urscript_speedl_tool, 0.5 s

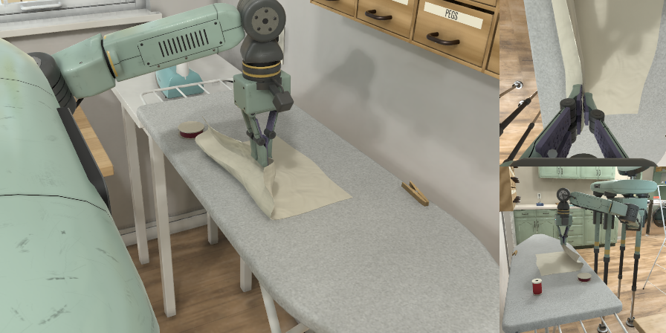R 28 462 863, 4 100 1, 89 -4 45, 2. Camera 1429, 0 49 87, 100 -1 0

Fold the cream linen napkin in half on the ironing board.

speedl(in_tool([-0.002, 0.134, 0.050, -0.05, 0.00, 0.01]), a=5)
rq_move(255)
